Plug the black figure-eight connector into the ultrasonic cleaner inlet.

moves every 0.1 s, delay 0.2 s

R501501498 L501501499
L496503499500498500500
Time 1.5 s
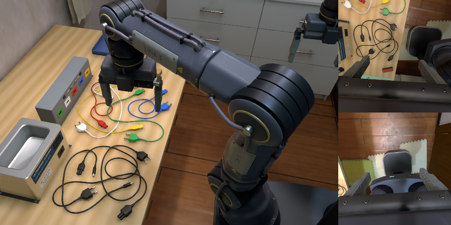C546 R599624416500600500599500483110e641575350 L479629379500600500599500483110e536575325

L489506500500495500495
L485508501501490500500
L486508501501486500491
L487508501501483500500
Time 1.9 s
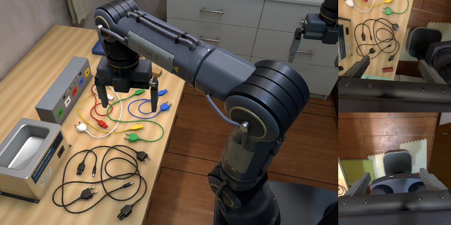C546 R599624416500600500599500483110e641575350 L474631380501600500600499494110e534575328

L488508501501482501490
L488509500501482501500
L488509501501482500494
L488509501501481500500
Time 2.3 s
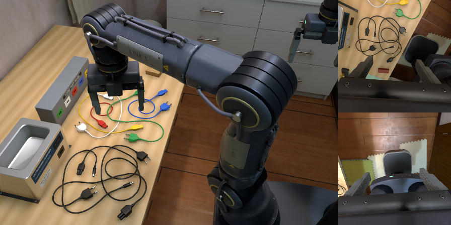C546 R599624416500600500599500483110e641575350 L468635381500600501598500521089e532574333

L487509501501481501492
L488509501501481501500
L489509500501481501493
L489510500501481501500
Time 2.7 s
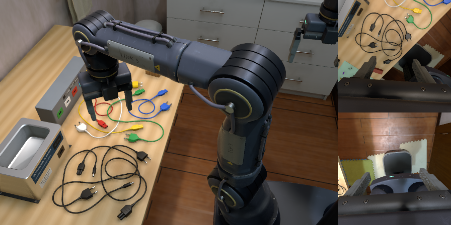C546 R599624416500600500599500483110e641575350 L463638382499600502589500545081e529574337

L489510500501482500492
L489510501501482500500
L488511501501481501493
L489511500501482501500
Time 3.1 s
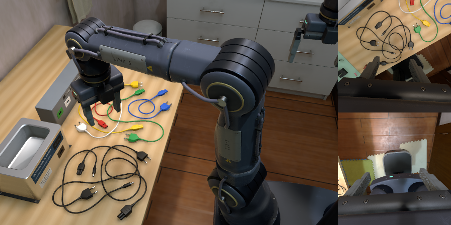C546 R599624416500600500599500483110e641575350 L457643383498600503571499571059e525574340

L490511500500482501493
L489511500500481501500
L490511500501481501494
L490512500501481501500
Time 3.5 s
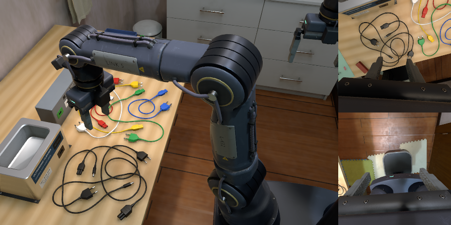C546 R599624416500600500599500483110e641575350 L451648384496600502548500588046e522575344

L490512500500482501495
L490511500500482501500
L491512500501481501497
L490512500501481502500
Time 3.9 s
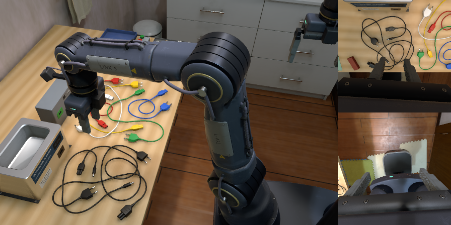C546 R599624416500600500599500483110e641575350 L447653384494600501521500598038e518576347

L491512500500482501500
L491512500500482501500
L492514499500481501500
L492514499500481501500
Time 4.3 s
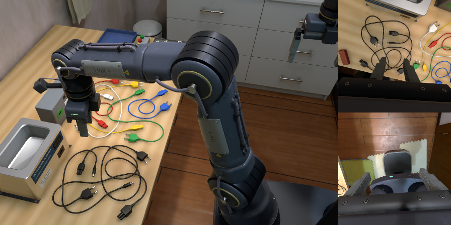C546 R599624416500600500599500483110e641575350 L443657385493600500497500600038e514577350

L493513500500481501500
L493513500500481501500
L493513500500482501500
L493514499500482501500
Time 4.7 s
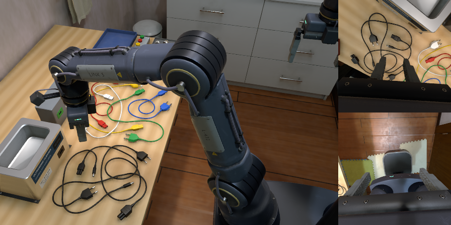C546 R599624416500600500599500483110e641575350 L439664385492600497465500594038e510579353

L493514499500481501500
L494514499500481501500
L495515500499481501500
L495515499499481501500
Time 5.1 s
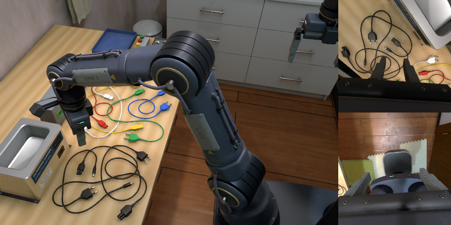C546 R599624416500600500599500483110e641575350 L436669385492600494443500582038e506581356

L495515499500482501500
L496515499500481501500
L496515499500481501500
L497515499499482501500e488508506
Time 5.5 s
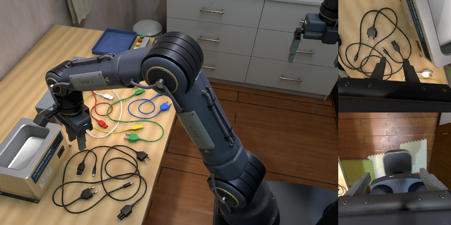C546 R599624416500600500599500483110e641575350 L433677385493599491419500559038e502584360

L497515499499482501500
L497515499500481500500
L498515500500481500500
L500516499499483500500
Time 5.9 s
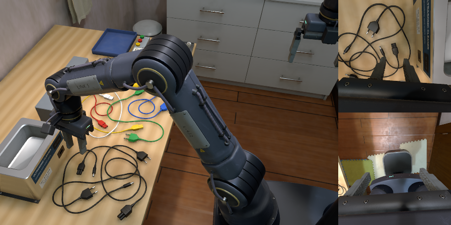C546 R599624416500600500599500483110e641575350 L431682386495599488407500538038e497587363

L500516499499485501500
L500515499500488501500
L500516498500491500500
L500512498500495500500
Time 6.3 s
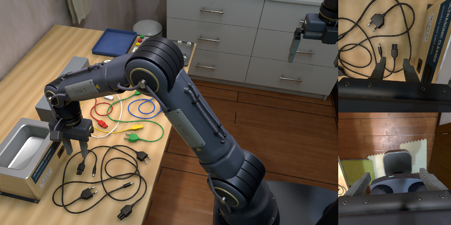C546 R599624416500600500599500483110e641575350 L431690386498599486401500514038e494590366

hold
L501501499
hold
hold
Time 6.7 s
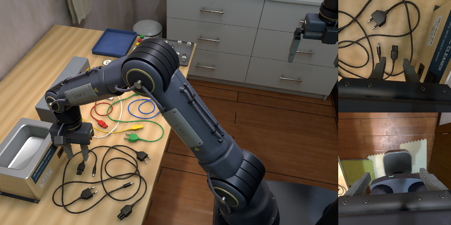C546 R599624416500600500599500483110e641575350 L431692386499599486401500511038e492591367

hold
hold
L502501498
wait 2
L501501499
L501509499
L500517500
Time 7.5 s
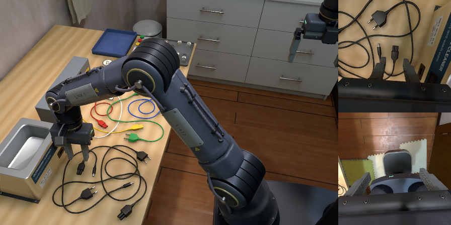C546 R599624416500600500599500483110e641575350 L431692385498599486401500511038e492591367

L500522500
L500523499
L501519498
L501514498
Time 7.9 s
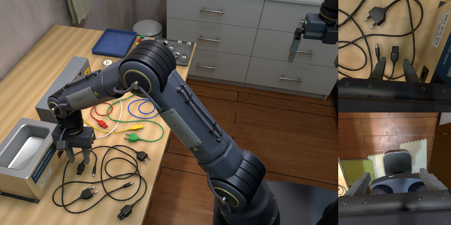C546 R599624416500600500599500483110e641575350 L431700386499599486401500511038e489595370

L501508499
hold
hold
L501501499500500500462
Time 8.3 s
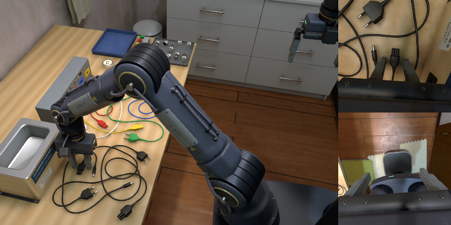C546 R599624416500600500599500483110e641575350 L431704386498599486401500511038e488596371

hold
hold
hold
hold
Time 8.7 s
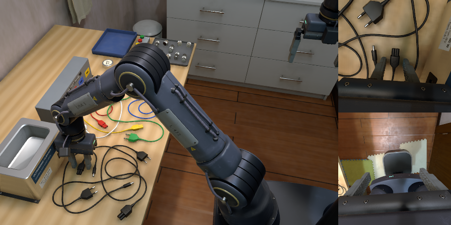C546 R599624416500600500599500483110e641575350 L431704386499599486401500511022e488596371

hold
L501500499
L501494499
L501486499
L501482499
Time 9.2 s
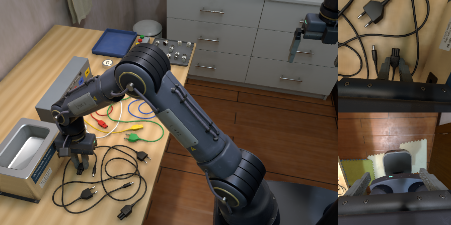C546 R599624416500600500599500483110e641575350 L431704386499599486401500511019e488596371

L501484498
L501490499
R501501499
hold
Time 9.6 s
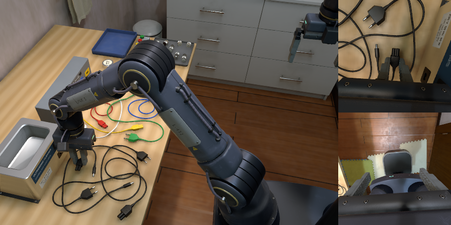C546 R599624416500600500599500483110e641575350 L431697386498599486401500511019e491593369

L500501499
hold
hold
L501500499500504500500
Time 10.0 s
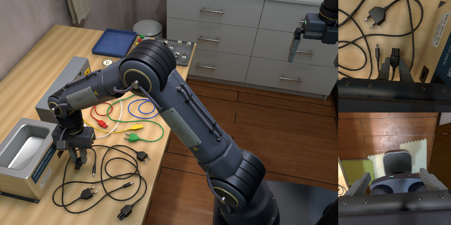C546 R599624417500600500599500483110e641575350 L431697386499599486401500511019e491593369

L501500499500508500500
L500500499500511500500
L500500499501514500500
L500500500501516500500
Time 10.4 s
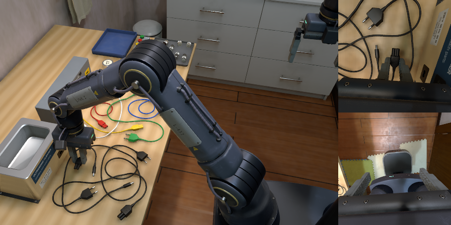C546 R599624416500600500599500483110e641575350 L431697386497599486402500519019e491593369

L499500500500517501500
L499500500500518501500
L499500500500518500500
L499500501500518500500e497500494
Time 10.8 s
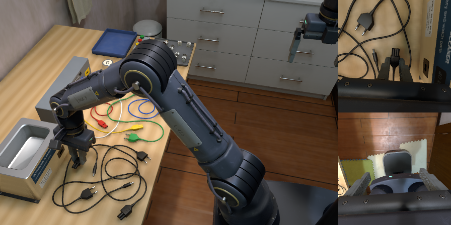C546 R599624416500600500599500483110e641575350 L430697386494599487409500542019e491592367

L499500501500518500500
L499500500500518500500
L499500501500518500500
L499500501500518500500
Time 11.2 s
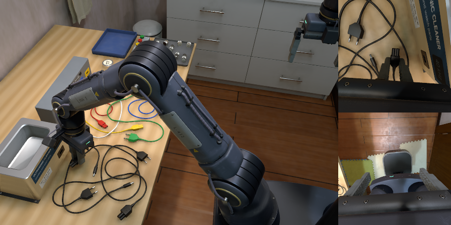C546 R599624416500600500599500483110e641575350 L429697387490599490427500568019e491592365

L499500501500518500500
L499501500501518500500
L500501501501517500500
L499500500500518500500
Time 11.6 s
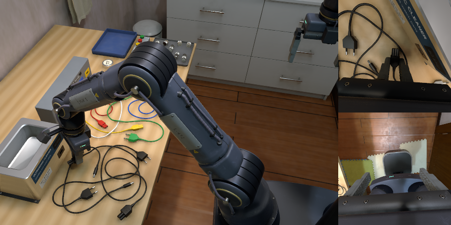C546 R599624417500600500599500483110e641575350 L428697388488599493448500585019e491591363

L499500501500518500500
L499500501500518500500
L500500501500518500500
L500500501500518500500
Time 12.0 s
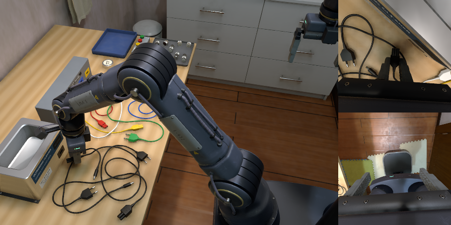C546 R599624416500600500599500483110e641575350 L427697388487599496469500595019e491591362

L499500500500517500500
L499500501500518500500
L499500501500517500500
L500501501500515500500
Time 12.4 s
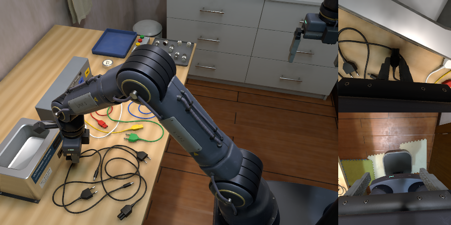C546 R599624417500600500599500483110e641575350 L427697389486599500500500600019e490591361

L500501500500513500500
L500500500501511500500
L500499501501508500500
hold
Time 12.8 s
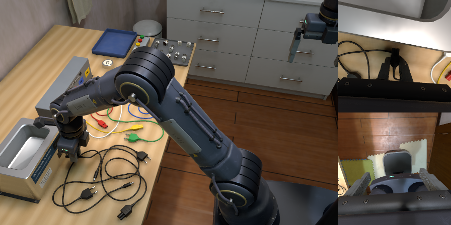C546 R599624417500600500599500483110e641575350 L426697390487599502518500598019e490591359

hold
L501501499
hold
hold
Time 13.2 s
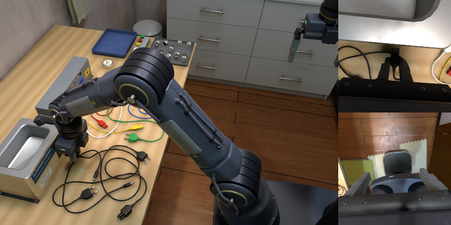C546 R599624416500600500599500483110e641575350 L426697390487599504523500597019e489591359

L499498499
L497496500499501501500
L496496500
L496498500500500500500
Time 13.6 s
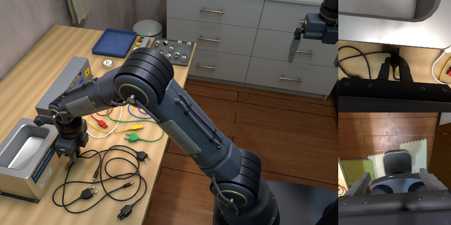C546 R599624417500600500599500483110e641575350 L425696391487599503523500597019e489591359

L495500500
L495500500
L495500500
L495500500
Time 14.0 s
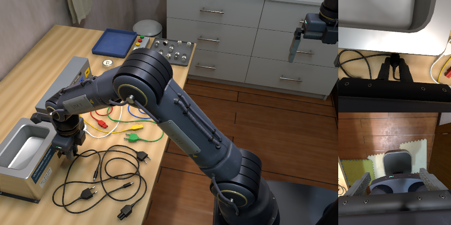C546 R599624417500600500599500483110e641575350 L423696391487599503524500597019e488592360

L495500500
L494500500
L492500501
L490500501
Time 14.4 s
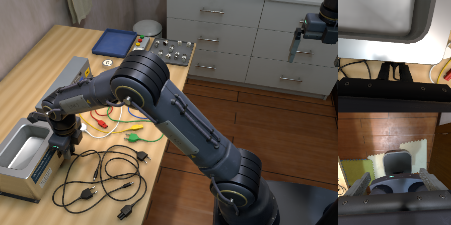C546 R599624417500600500599500483110e641575350 L421695392487599503524500597019e487594360

L490500501
L489501501
L490501501
hold
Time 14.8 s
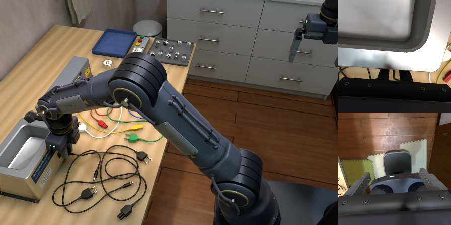C546 R599624416500600500599500483110e641575350 L419695392488599503524500597019e485596361

L497501500
L501501499
L502500498
L503500498
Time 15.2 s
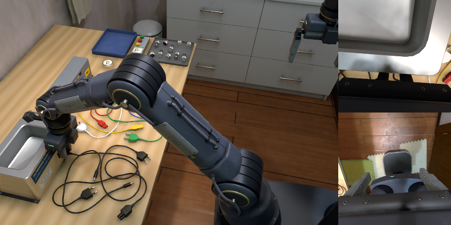C546 R599624417500600500599500483110e640575351 L419695392487599503524500597019e485596361

L503500498
hold
hold
hold
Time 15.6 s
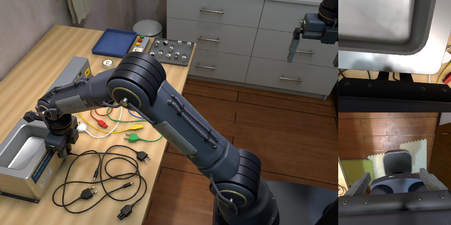C546 R599624417500600500599500483110e641575350 L419696392486599503524500597019e486595361

L502500498
L500500499500500500523
hold
hold
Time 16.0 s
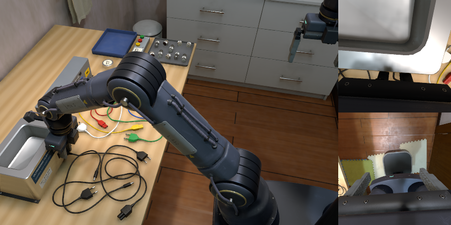C546 R599624416500600500599500483110e641575350 L419696392486599503524500597019e486595361

hold
hold
hold
L501499499
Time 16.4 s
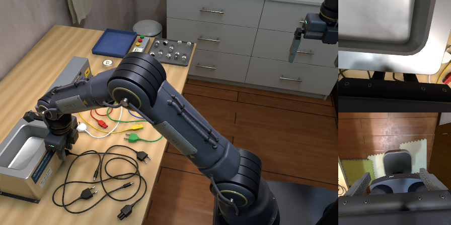C546 R599624416500600500599500483110e641575350 L418695392486599503524500597042e486595361

L503491498
L505482498e507493494
L510473497
L514467496
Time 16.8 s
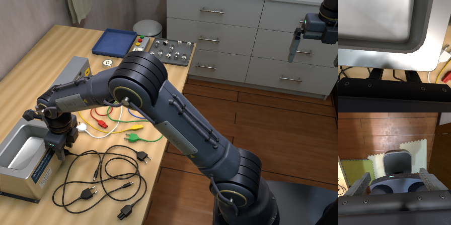C546 R599624417500600500599500483110e641575350 L419692392486599503524500597042e488593359

L517465495
L518468495
L517474495
L514481496
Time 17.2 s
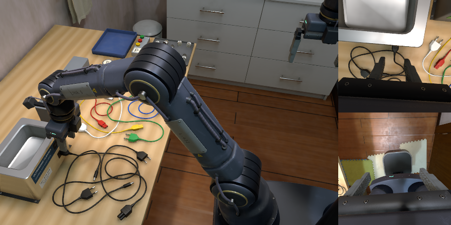C546 R599624416500600500599500483110e641575350 L427675390486599503524500597042e497585356

L508491497
hold
hold
hold
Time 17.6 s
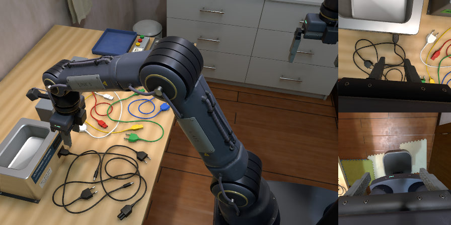C546 R599624417500600500599500483110e641575350 L429672390486599503524500597042e502583355

L501500499
hold
hold
hold
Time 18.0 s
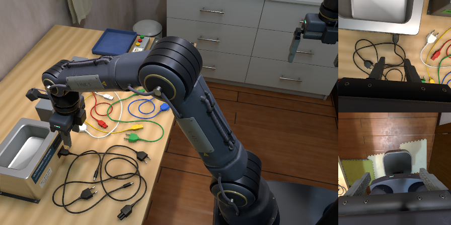C546 R599624417500600500599500483110e641575350 L429672390486599503524500597042e502583355

hold
hold
hold
hold
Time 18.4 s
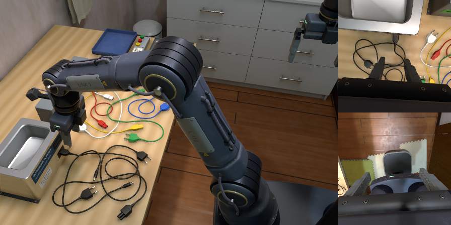C546 R599624417500600500599500483110e641575350 L429672390486599503524500597042e502583355

hold
hold
hold
hold
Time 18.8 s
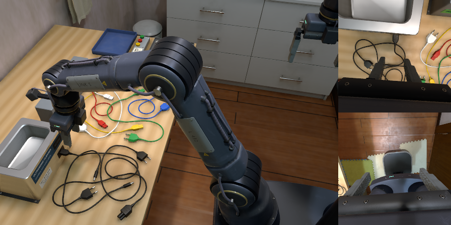C546 R599624417500600500599500483110e641575350 L429672390486599503524500597042e502583355

done
